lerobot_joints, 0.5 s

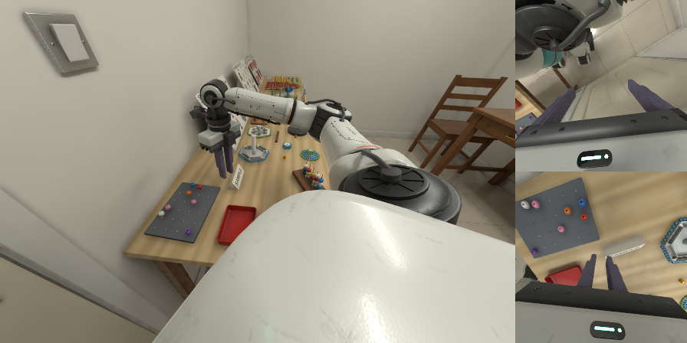R joints 70 70 -60 95 -95 101 28, 445 -430 95, -1 1 -100, -9 -100 -1, 24. L joints 21 116 29 136 -35 101 -126, 195 285 290, 0 0 -100, 0 100 0, 128. Torso joints 288. Base. Head -60 39. Camera 113 -74 487, 39 -67 -64, -87 -50 0
{"right_j1.pos": 69.7, "right_j2.pos": 70.0, "right_j3.pos": -60.5, "right_j4.pos": 94.8, "right_j5.pos": -95.3, "right_j6.pos": 101.3, "right_j7.pos": 27.5, "right_grip.pos": 19, "left_j1.pos": 20.6, "left_j2.pos": 116.5, "left_j3.pos": 28.9, "left_j4.pos": 136.3, "left_j5.pos": -35.1, "left_j6.pos": 100.9, "left_j7.pos": -125.8, "left_grip.pos": 100, "t1.pos": 287.5, "forward.pos": 0.0, "left.pos": 0.0, "turn_left.pos": 0.0, "pan.pos": -59.9, "tilt.pos": 39.4}

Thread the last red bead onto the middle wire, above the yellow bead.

{"right_j1.pos": 73.9, "right_j2.pos": 52.9, "right_j3.pos": -64.9, "right_j4.pos": 77.7, "right_j5.pos": -102.0, "right_j6.pos": 99.6, "right_j7.pos": 15.1, "right_grip.pos": 19, "left_j1.pos": 20.5, "left_j2.pos": 116.4, "left_j3.pos": 28.8, "left_j4.pos": 136.5, "left_j5.pos": -35.2, "left_j6.pos": 100.8, "left_j7.pos": -125.7, "left_grip.pos": 100, "t1.pos": 288.7, "forward.pos": 0.0, "left.pos": -0.1, "turn_left.pos": 0.0, "pan.pos": -59.9, "tilt.pos": 39.4}
